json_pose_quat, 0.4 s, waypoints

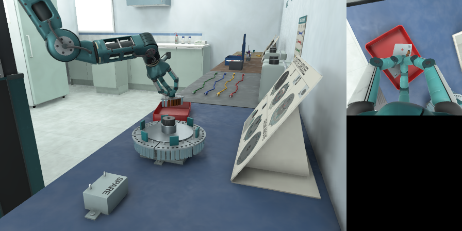R 330 469 102, 33 42 -85, 76 -65 -3, 1, tips 0 -14 151, 6 3 148, -5 3 148. Camera 797 -429 350, -43 84 -33, 89 45 0
{"arm": {"position": [0.330, 0.469, 0.102], "rotation": [0.127, -0.875, -0.399, -0.245], "gripper": 0.001, "thumb": [0.000, -0.014, 0.151], "index": [0.006, 0.003, 0.148], "middle": [-0.005, 0.003, 0.148]}}

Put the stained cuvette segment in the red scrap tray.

{"arm": {"position": [0.331, 0.469, 0.065], "rotation": [0.128, -0.874, -0.399, -0.246], "gripper": 0.009, "thumb": [0.000, 0.004, 0.141], "index": [-0.011, -0.007, 0.136], "middle": [0.012, -0.007, 0.135]}}
